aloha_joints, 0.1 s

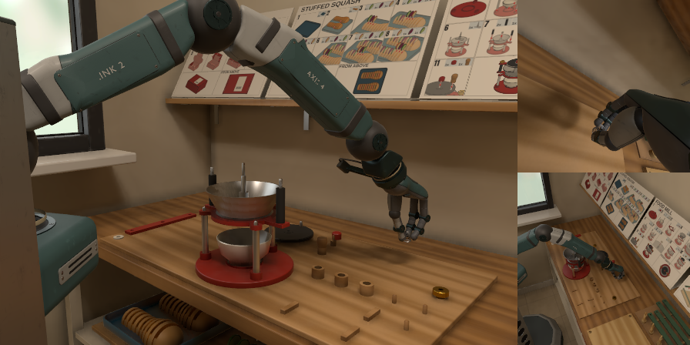R joints 63 53 76 11 0, 406 -632 94, 3 -6 -100, 46 -89 6, 8, tips 16 34 124, 24 57 125, 7 56 125. Torso joints 650. Base. Camera -472 -365 382, 98 4 -18, 4 -100 0
[1.091, 0.926, 1.321, 0.186, -0.001, 0.08, 0.016, 0.034, 0.124, 0.024, 0.057, 0.125, 0.007, 0.056, 0.125, 0.650, 0.000, 0.000, 0.000]

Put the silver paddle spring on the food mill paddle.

[1.049, 0.752, 1.547, 0.143, 0.005, 0.00, 0.016, 0.043, 0.121, 0.023, 0.052, 0.124, 0.006, 0.052, 0.123, 0.650, 0.000, 0.000, 0.000]
